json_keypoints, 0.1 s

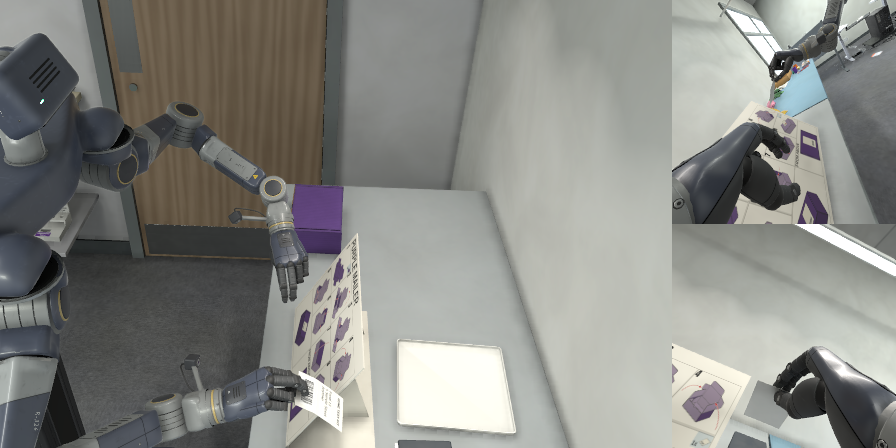R 503 -183 1070, 87 24 -43, 46 -7 88, 0, tips 15 40 124, 24 51 125, 7 52 125, -10 43 56, -22 42 51. L 455 161 992, 9 -32 -94, -28 90 -33, 44, tips 15 -17 125, 24 -76 125, 6 -77 125, -10 -40 66, -22 -39 60. Base. Camera 532 -927 2001, 2 80 -60, 100 0 4
{"right": {"points": [398.9, -211.6, 1121.5, 498.6, -181.8, 1060.8, 507.8, -183.3, 1078.5], "thumb": [15.0, 40.1, 124.0], "index": [23.5, 51.1, 125.0], "middle": [6.6, 51.9, 125.3], "ring": [-10.0, 42.6, 56.1], "little": [-21.7, 41.7, 50.9]}, "left": {"points": [443.9, 198.7, 1105.1, 446.2, 190.0, 981.2, 464.1, 131.8, 1002.3], "thumb": [15.1, -17.2, 124.7], "index": [23.5, -76.4, 125.4], "middle": [6.3, -76.8, 125.2], "ring": [-9.9, -40.1, 66.4], "little": [-21.6, -39.3, 59.8]}, "base": [0.0, 0.0, 0.000]}

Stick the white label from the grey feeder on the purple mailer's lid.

{"right": {"points": [369.2, -202.7, 1141.7, 469.8, -173.1, 1082.6, 478.9, -175.2, 1100.3], "thumb": [16.0, 48.5, 121.3], "index": [22.2, 45.9, 123.0], "middle": [5.8, 48.0, 123.0], "ring": [-10.1, 42.9, 56.0], "little": [-21.1, 40.9, 51.6]}, "left": {"points": [444.1, 198.6, 1105.4, 446.4, 190.0, 981.4, 464.3, 131.6, 1002.7], "thumb": [15.2, -16.9, 124.7], "index": [23.3, -76.6, 125.9], "middle": [6.3, -77.0, 125.6], "ring": [-9.9, -40.2, 66.5], "little": [-21.4, -39.3, 59.8]}}
